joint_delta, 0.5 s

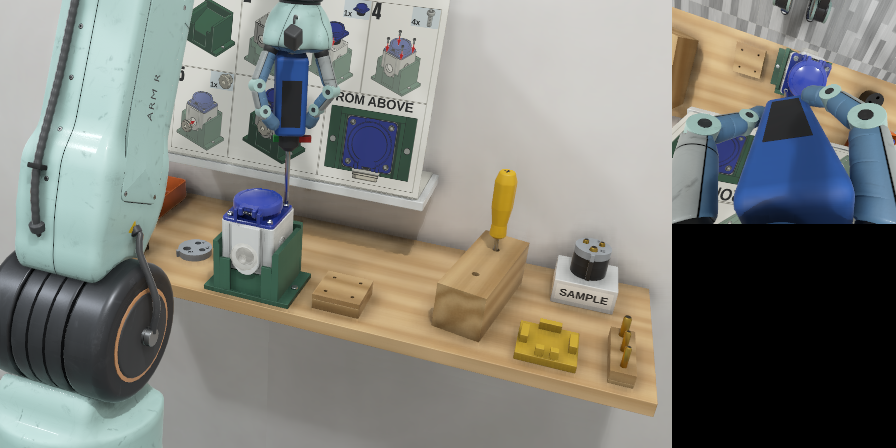R joints 0 8 87 -1 81 -77, 430 -8 256, -11 -2 -99, 23 97 -5, 42, tips 0 -26 144, 40 4 146, -10 20 141. Torso joints 205. Base. Camera -474 -350 591, 85 26 -46, 32 -95 6

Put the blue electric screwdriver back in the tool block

R497498498498501452485t500524489i453491479m516478487
